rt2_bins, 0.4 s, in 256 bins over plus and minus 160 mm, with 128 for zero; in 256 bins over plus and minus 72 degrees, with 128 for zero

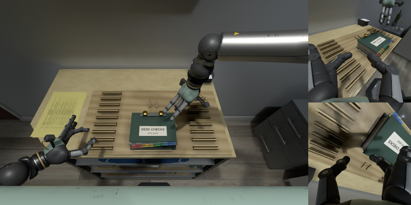R 499 -135 161, -1 10 -99, -61 79 9, 49, tips 0 -34 145, 23 98 133, 0 33 147, -23 98 133. L 348 262 172, 66 -69 -30, -72 -69 0, 38, tips 0 29 144, 23 -101 130, 0 -27 147, -23 -102 129. Base. Head 0 55. Camera 127 1 723, 57 0 -82, 0 -100 0

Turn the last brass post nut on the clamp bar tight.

0 124 60 137 135 128 128 155 128 128 128 128 128 127 128 128 128 128 128 129 128 128 128 128 128 128 179 128 128 128 128 128 128 128 128 128 128 128 128 128 128 128 128 128
